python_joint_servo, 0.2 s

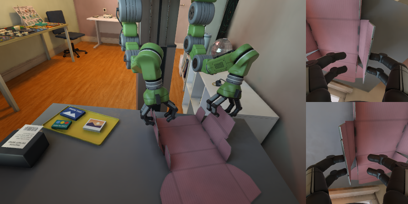R joints -4 -11 74 54 59 -134 -32, 550 -128 129, 18 17 -97, 2 98 18, 45, tips 18 -31 130, 18 31 130, -18 31 131, -18 -32 131. L joints -1 -4 60 66 68 -144 -26, 551 143 130, 18 -18 -97, 0 98 -18, 46, tips 18 30 131, 18 -31 131, -18 -31 131, -18 31 130. Torso joints 630. Base. Camera 987 -275 541, -80 21 -57, 21 98 6
right.servo_j([-0.062, -0.191, 1.288, 0.948, 1.030, -2.330, -0.552])
right.gripper.move(0.045)
right.move_thumb(0.018, -0.031, 0.130)
right.move_index(0.018, 0.031, 0.130)
right.move_middle(-0.018, 0.031, 0.131)
right.move_ring(-0.018, -0.032, 0.131)
left.servo_j([-0.023, -0.073, 1.045, 1.155, 1.182, -2.515, -0.456])
left.gripper.move(0.046)
left.move_thumb(0.018, 0.030, 0.131)
left.move_index(0.018, -0.031, 0.131)
left.move_middle(-0.018, -0.031, 0.131)
left.move_ring(-0.018, 0.031, 0.130)
torso.move(0.630)
base.move(0.000, 0.000, 0.000)

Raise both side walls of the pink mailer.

right.servo_j([-0.129, -0.135, 1.304, 0.830, 1.072, -2.322, -0.512])
right.move_thumb(0.018, -0.030, 0.130)
right.move_index(0.018, 0.031, 0.131)
right.move_ring(-0.018, -0.031, 0.131)
left.servo_j([-0.091, -0.021, 1.038, 1.078, 1.243, -2.531, -0.391])
left.gripper.move(0.045)
left.move_thumb(0.018, 0.029, 0.131)
left.move_middle(-0.018, -0.030, 0.131)
torso.move(0.632)
